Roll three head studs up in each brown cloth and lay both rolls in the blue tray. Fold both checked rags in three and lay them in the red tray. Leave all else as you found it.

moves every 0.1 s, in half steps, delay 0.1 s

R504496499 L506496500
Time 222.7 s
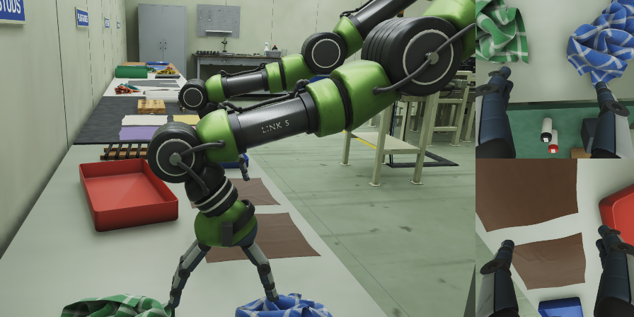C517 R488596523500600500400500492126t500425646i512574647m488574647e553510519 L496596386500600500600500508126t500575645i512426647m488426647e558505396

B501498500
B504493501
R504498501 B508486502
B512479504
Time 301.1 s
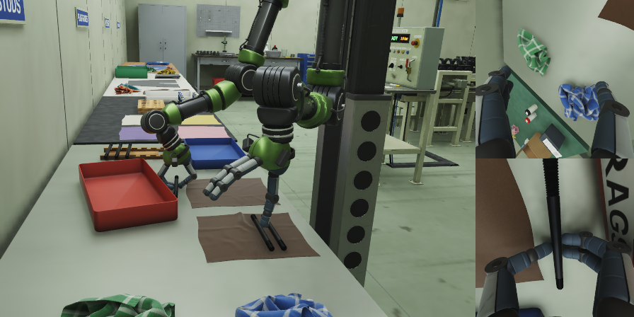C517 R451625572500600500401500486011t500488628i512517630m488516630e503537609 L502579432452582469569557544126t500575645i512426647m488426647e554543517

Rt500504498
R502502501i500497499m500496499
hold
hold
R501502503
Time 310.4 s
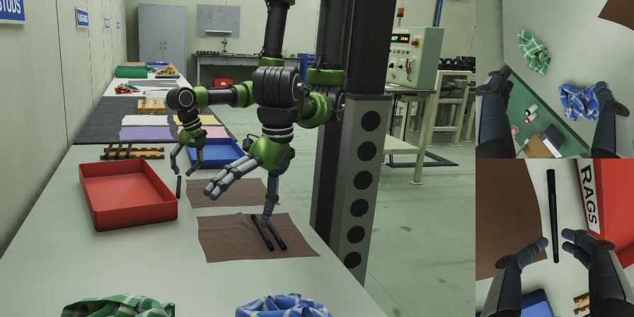C517 R456610573473596496405473486018t500482645i512518646m488518646e525542621 L502579432452582469569557544126t500575645i512426647m488426647e554543517

Rt500497501
hold
hold
R498504499501502498500
R494510498501502496500
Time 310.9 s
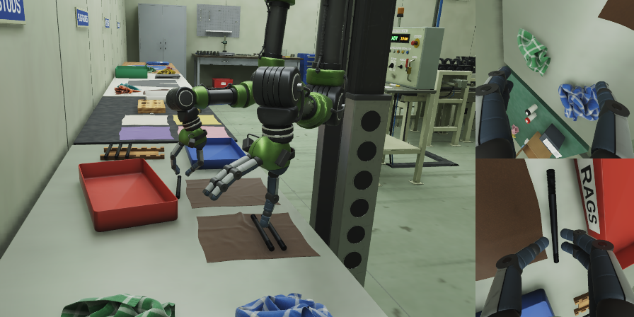C517 R456610573473596496405473486018t500482645i512517646m488517646e525542621 L502579432452582469569557544126t500575645i512426647m488426647e554543517

R491518497501504492500
R487524496502504488500
R487526496501504485500
R487526496501504485500
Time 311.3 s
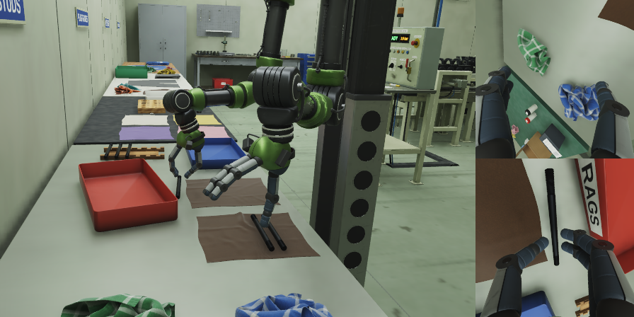C517 R455613572478597497403477487018t500482645i512517646m488517646e521542618 L502579432452582469569557544126t500575645i512426647m488426647e554543517

R489524496501504485500
R490522499502504486500
R494520500502502486500
R496518501502502486500
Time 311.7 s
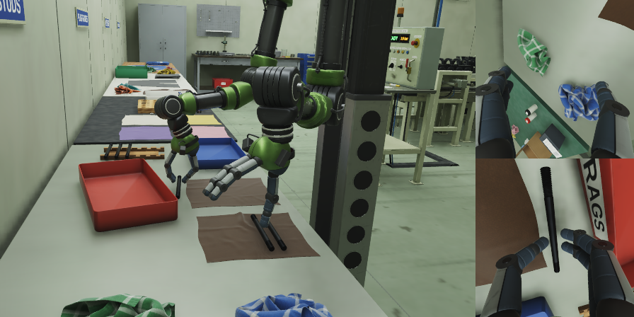C517 R453616572484599498402484489018t500482645i512517646m488517646e516541616 L502579432452582469569557544126t500575645i512426647m488426647e554543517

R497518501501500485500
R497516501501500485500
R499514502
R499510502501500492500
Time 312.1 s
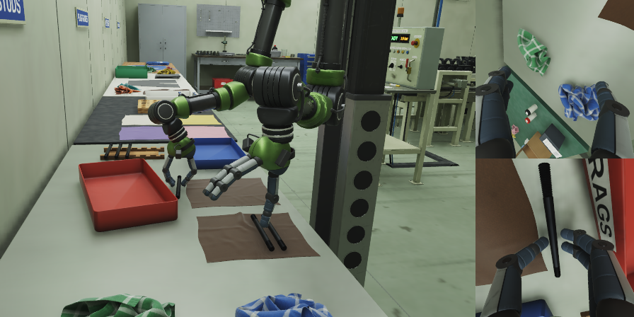C517 R453619572492600499401492489018t500482645i512517646m488517646e511540613 L502579432452582469569557544126t500575645i512426647m488426647e554543517

hold
hold
R502500501
R502500501
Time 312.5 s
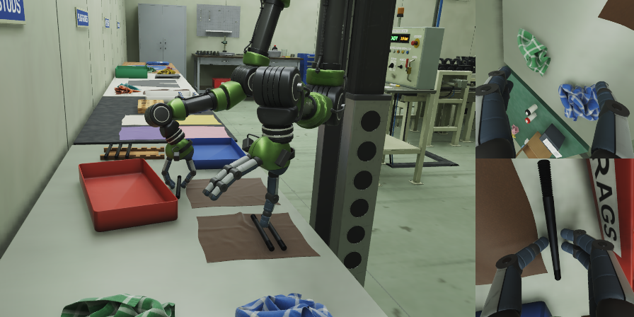C517 R452621572496600500401496489018t500482645i512517646m488517646e509539612 L502579432452582469569557544126t500575645i512426647m488426647e554543517

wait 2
R501502503
R501504503
R501508503
hold
Rt500499501
R499508502
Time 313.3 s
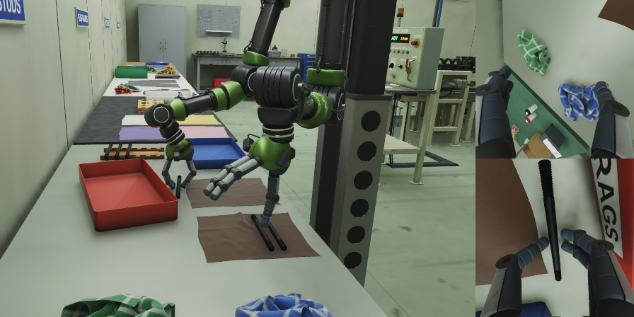C517 R453621572496600500401496489018t500482645i512517646m488517646e508539612 L503579432452582469569557544126t500575645i512426647m488426647e554542517

Rt500498501
hold
R501510503t500498501
hold
Rt500499502
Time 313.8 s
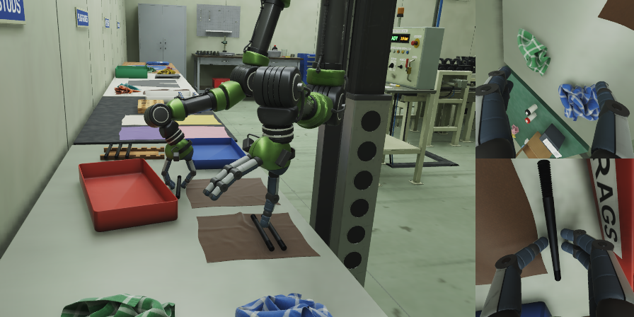C517 R452621571497600500401497489018t500482645i512517646m488517646e508539612 L503579432452582469569557544126t500575645i512426647m488426647e554542517

R501508503
Rt500498502
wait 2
R501502503500500500500t500505500i500495500m500496500
R501506503
R501508503499500502500t500506500i500495500m500496500
Rt500500499i500495500m500495500
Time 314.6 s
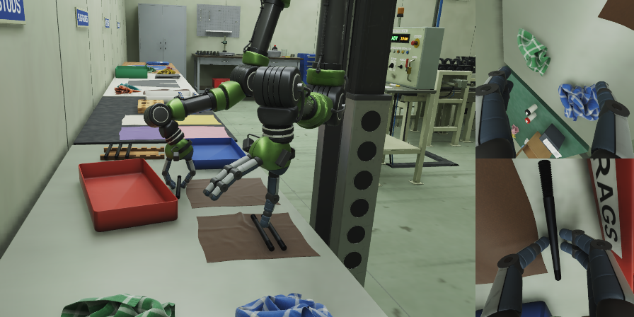C517 R453621572497600500401497489014t500484646i512514647m488515646e507539611 L502579432452582469569557544126t500575645i512426647m488426647e554543517

Rt500499500i500499500
Rt500503499i500498499m500499499
Rt500507498i500497498m500498498
Rt500509497i500495498m500497498
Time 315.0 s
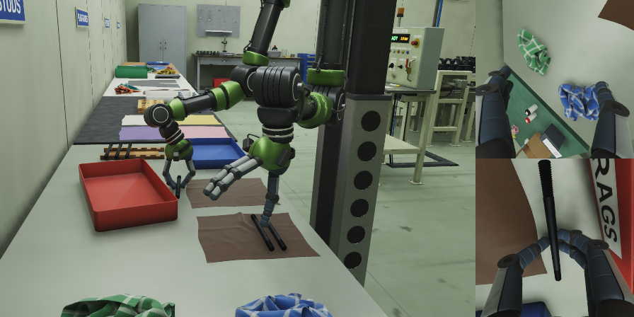C517 R452621571497600499401497489011t500484645i512513647m488512647e508539612 L502579432452582469569557544126t500575645i512426647m488426647e554543517

Rm500496499
Rt500507498
Ri500494498m500495498
hold
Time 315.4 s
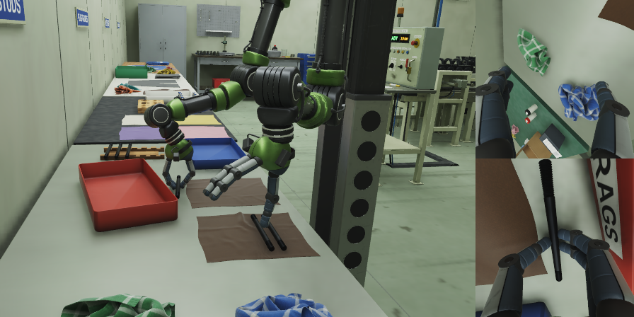C517 R452621571496600499401496489009t500486644i512513646m488513646e508539612 L502579432452582469569557544126t500575645i512426647m488426647e554543517

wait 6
R503506499
R504506495
R504506487500498500500
R504506480500496500500
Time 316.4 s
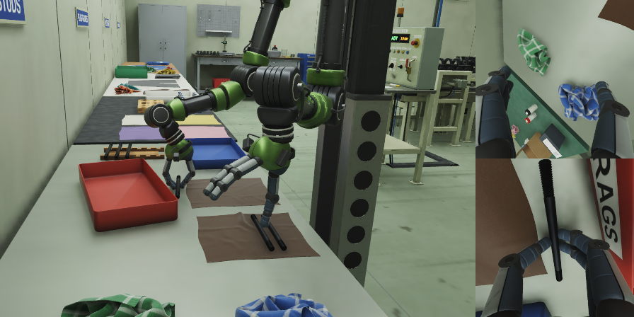C517 R452621571496600500401496489009t500487644i512513646m488513646e508539612 L502579432452582469569557544126t500575645i512426647m488426647e554543517

R506504477
R506504477500496500500
R506504475
R506504475500496500500
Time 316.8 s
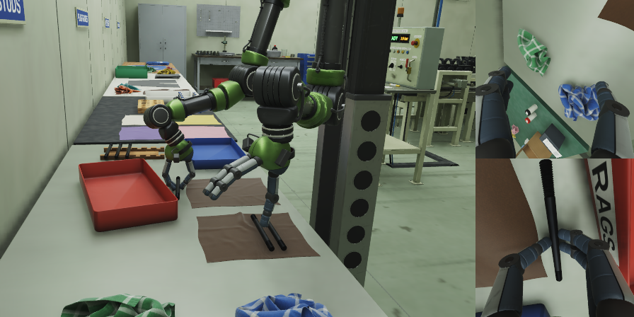C517 R453621568496600500401496487009t500487644i512513646m488513646e506538610 L502579432452582469569557544126t500575645i512426647m488426647e554543517

R506506477
R506506477500496500500t500505499i500493497m500494498
R506506477
R506504475500496500500
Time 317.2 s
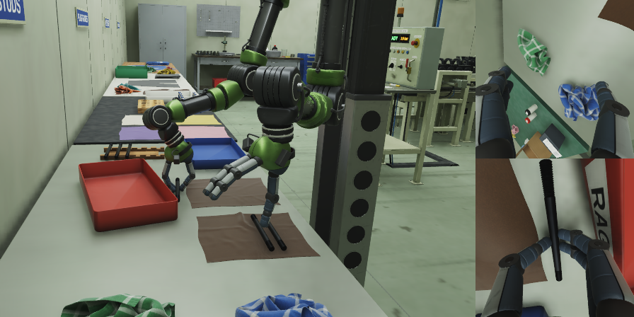C517 R453621565496600500401496486009t500487644i512513646m488513646e505537608 L502579432452582469569557544126t500575645i512426647m488426647e554543517

R505506478
R504506482
hold
R504506495497498501500
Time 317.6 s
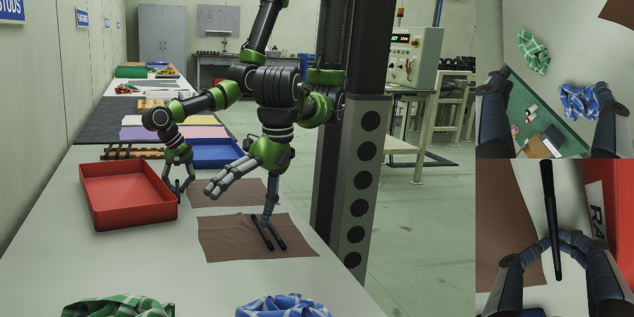C517 R454621561497600500401497484009t500487644i512513646m488513646e504537606 L502579432452582469569557544126t500575645i512426647m488426647e554543517

hold
hold
R502506501500500500500
hold
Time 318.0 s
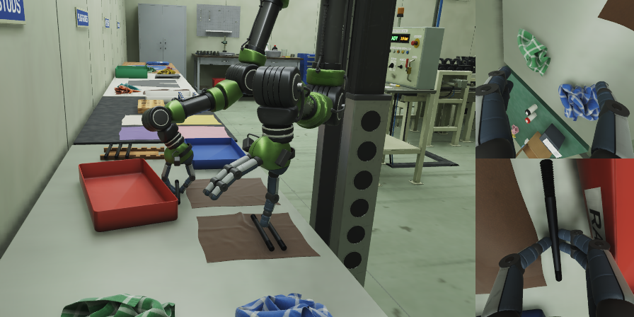C517 R454621560496600499401496484009t500487644i512513646m488513646e504537606 L502579432452582469569557544126t500575645i512426647m488426647e554543517

hold
hold
R504500501499500502500t500503499i500494498m500495498
R503496503t500501500i500498500m500498500
R503494503t500499500i500501500m500501500
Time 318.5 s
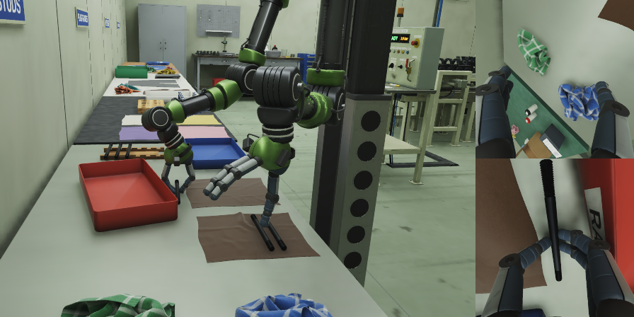C517 R454621560496600500401496484009t500486644i512513646m488513646e504537606 L502579432452582469569557544126t500575645i512426647m488426647e554543517

R503494503499500502500t500498500i500502500m500502500
R505494504t500498500i500502500m500502500
Rm500502500
Ri500502500
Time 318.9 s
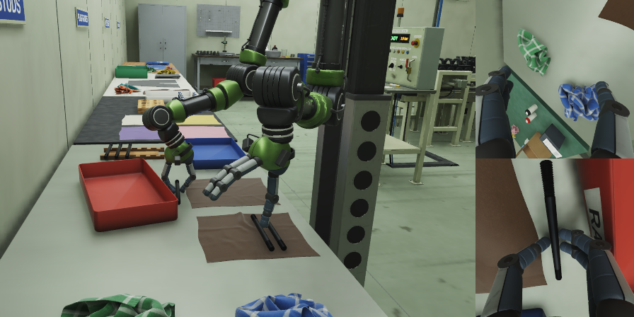C517 R454620560496600499401496484014t500484645i512515647m488515646e506537607 L502579432452582469569557544126t500575645i512426647m488426647e554543517

Rt500499500
Rt500498500m500501500
Ri500501500m500501500
hold
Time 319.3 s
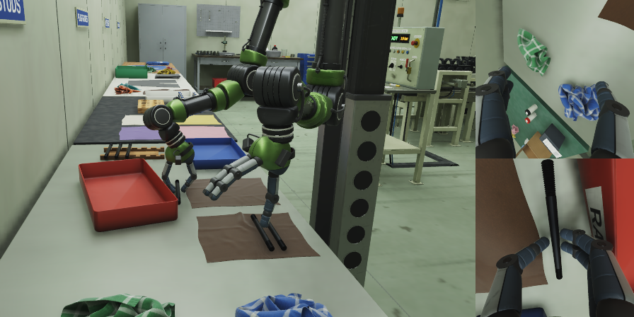C517 R454620561496600499401495484019t500481646i512517647m488517646e506537607 L502579432452582469569557544126t500575645i512426647m488426647e554543517

Rt500499501
hold
R504500501
R508500503
R511500504
R513498504
R515498505500498500500
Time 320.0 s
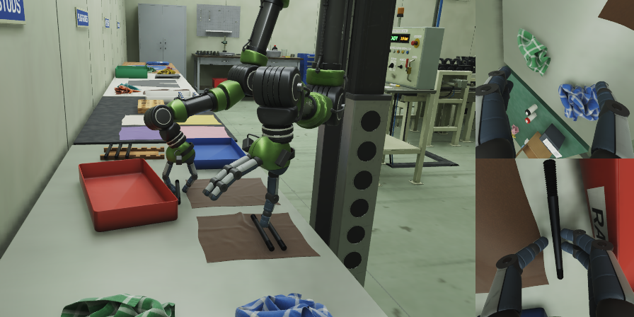C517 R455620561495600499401495484019t500481646i512517647m488517646e506537607 L502579432452582469569557544126t500575645i512426647m488426647e554543517

R517500506
R519500506
R519500506
R517500506
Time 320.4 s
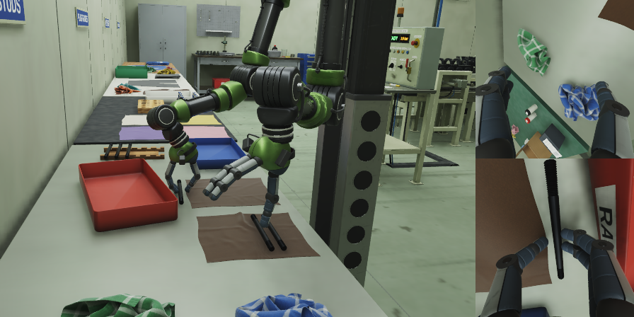C517 R457620561495600499402495483019t500481646i512518647m488518646e508538608 L502579432452582469569557544126t500575645i512426647m488426647e554543517

R517500506
R517500506500498500500
R517500506
R517500506
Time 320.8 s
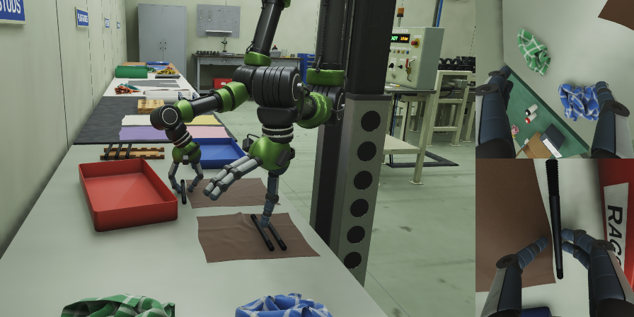C517 R460620562495600499402495482019t500481646i512518647m488518646e511539610 L502579432452582469569557544126t500575645i512426647m488426647e554543517

R517500506
R517500506498498499500
R517500506
R517500506
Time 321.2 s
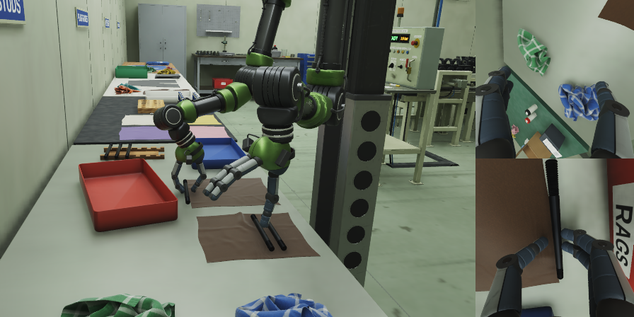C517 R462620562495600499402495482019t500481646i512518647m488518646e512540611 L502579432452582469569557544126t500575645i512426647m488426647e554543517

R517498506
R517498506
R517500506i500499499
R517500506500498500500
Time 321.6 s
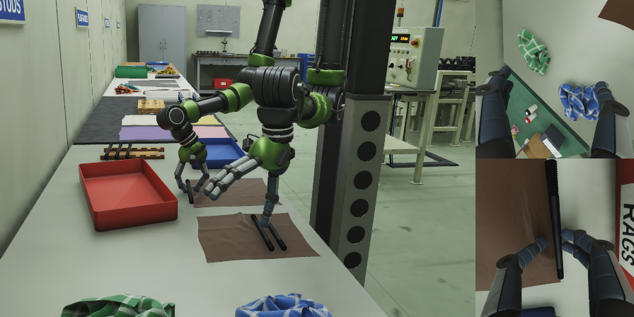C517 R465620563496600499402496481019t500481646i512518647m488518646e515540612 L502579432452582469569557544126t500575645i512426647m488426647e554543517

R518500504
R518498504i500499500
R518500504
R515500505
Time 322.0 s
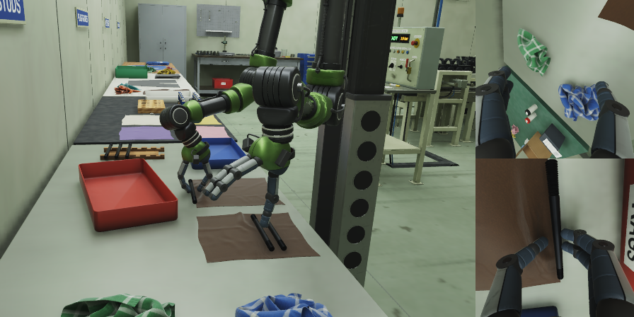C517 R467620563496600499402495480019t500481646i512518646m488518646e517541614 L502579432452582469569557544126t500575645i512426647m488426647e554543517

R513500504
hold
hold
hold
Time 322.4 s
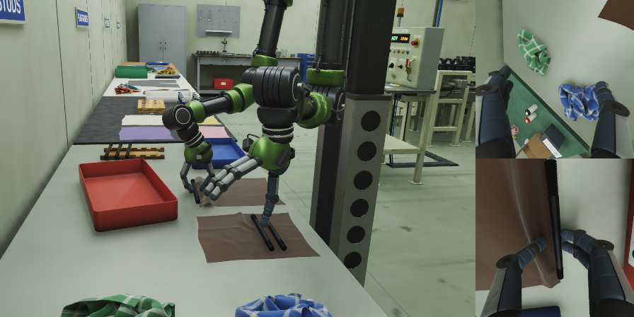C517 R468620564496600499402495480019t500481646i512517646m488518646e518541614 L502579432452582469569557544126t500575645i512426647m488426647e554543517

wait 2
R497500501i500501500
R496500501
R489498501
R485498499500498500500
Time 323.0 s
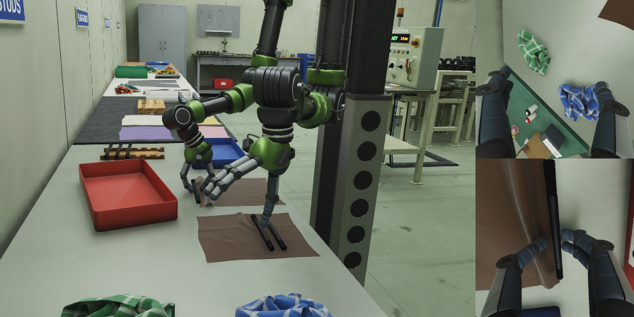C517 R468620564496600499402496480019t500481646i512518646m488518646e518541614 L502579432452582469569557544126t500575645i512426647m488426647e554543517

R484498499
R484500497
R484500497i500499500
R482498496
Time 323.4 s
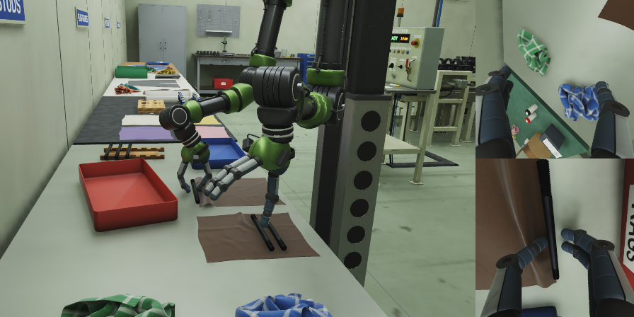C517 R466620563496600499402496480020t500481646i512518646m488518646e516540613 L502579432452582469569557544126t500575645i512426647m488426647e554543517

R482498498t500501499
R482498498
R482500498
R482498498500498500500
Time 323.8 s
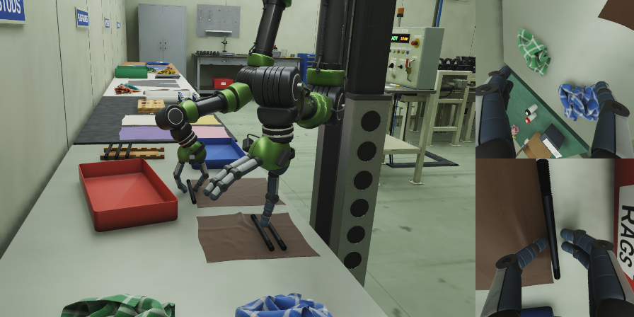C517 R463620563496600499402496480019t500482645i512517646m488518646e513540611 L502579432452582469569557544126t500575645i512426647m488426647e554543517

R484498499
R484500499
R484500497
R482498496
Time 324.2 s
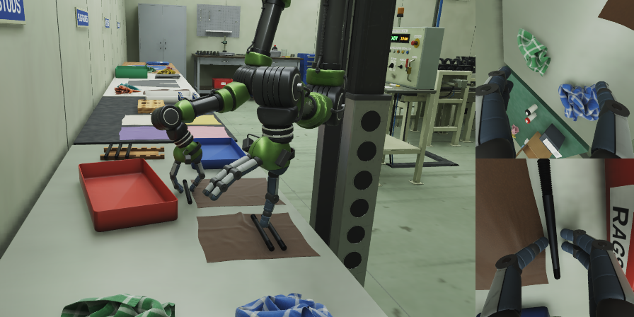C517 R460620562496600499402496479018t500482645i512517646m488518646e511539610 L502579432452582469569557544126t500575645i512426647m488426647e554543517

R486498498
R490498499
R494500500
hold
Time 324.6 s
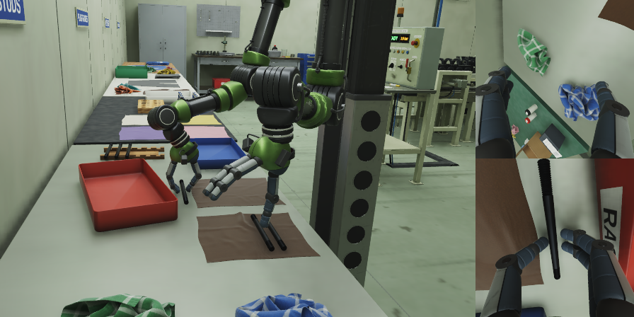C517 R457620561496600499402496479018t500482645i512517646m488518646e508538608 L502579432452582469569557544126t500575645i512426647m488426647e554543517

hold
hold
hold
hold
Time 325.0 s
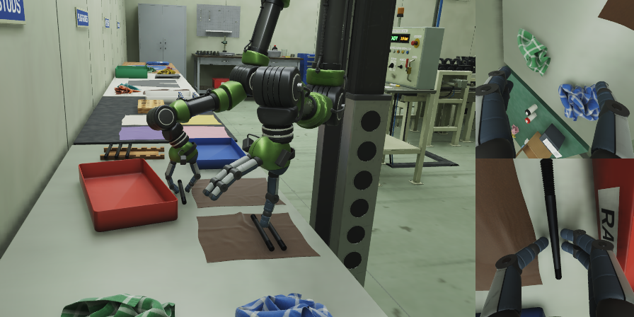C517 R457620561496600499402496479018t500482645i512517646m488518646e508538608 L502579432452582469569557544126t500575645i512426647m488426647e554543517

hold
hold
R504490499501500504500t500499500i500501500m500501500
R509480499499500508500
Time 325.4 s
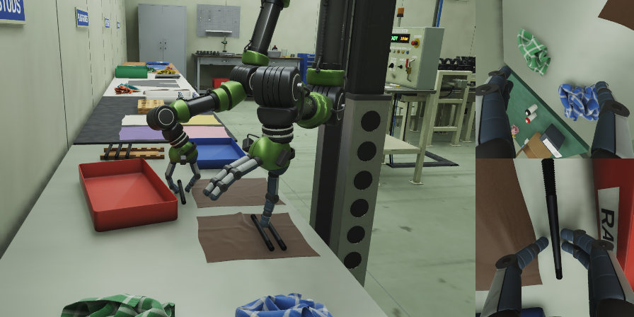C517 R457620561496600499402496479018t500482645i512517646m488518646e508538608 L502579432452582469569557544126t500575645i512426647m488426647e554543517

R513466500498500514500
R513456504496498520500
R506454515495500522500
R496456526493500521500
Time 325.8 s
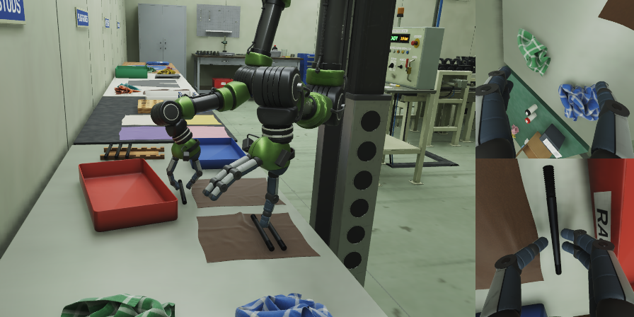C517 R458616561490599498403490479020t500481645i512518646m488518647e513540611 L502579432452582469569557544126t500575645i512426647m488426647e554543517

R477460545493500521500
R462462563491500520500
R446462586493500521500
R439464602494500519500
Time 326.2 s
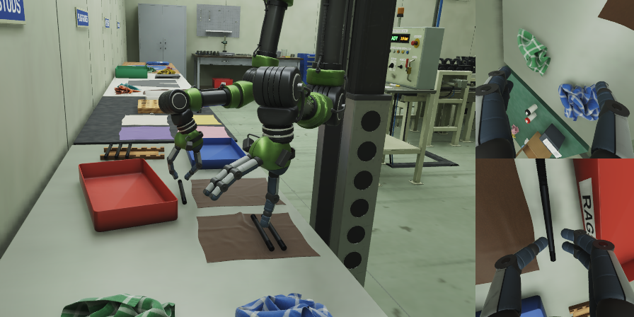C517 R455610566479598494405478479020t500481645i512518646m488518647e519541617 L502579432452582469569557544126t500575645i512426647m488426647e554543517

R437464620496500520500
R438468629496500518500
R447472636499500515500
R454476634502500513500
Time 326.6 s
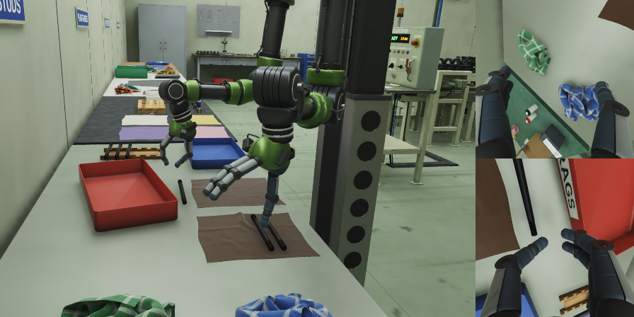C517 R445604583469595491407468480020t500481645i512518646m488518647e524542622 L502579432452582469569557544126t500575645i512426647m488426647e554543517

R464482627
R472488615504502508500
R474494603
R471500594
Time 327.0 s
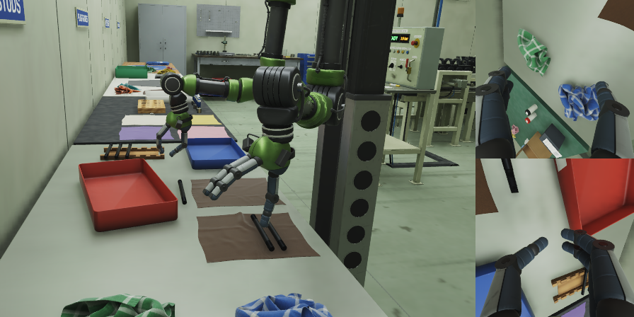C517 R438601603464593491409463480020t500481645i512518646m488518647e526542624 L502579432452582469569557544126t500575645i512426647m488426647e554543517

R463504587504502501500
R452508583
R441510584504504499500
R432512585
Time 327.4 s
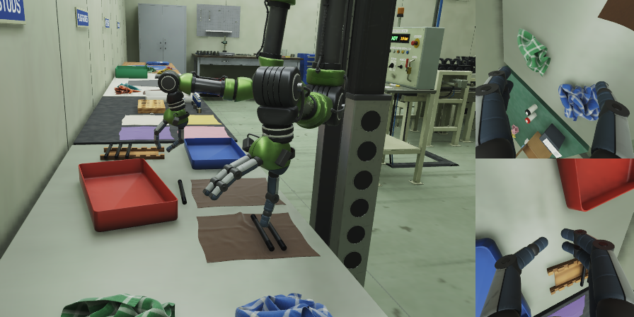C517 R433602617463593492410462480020t500481645i512518646m488518647e523542624 L502579432452582469569557544126t500575645i512426647m488426647e554543517

R425512587
R418512589504502499500
R410510593503502499500
R406508593503502497500
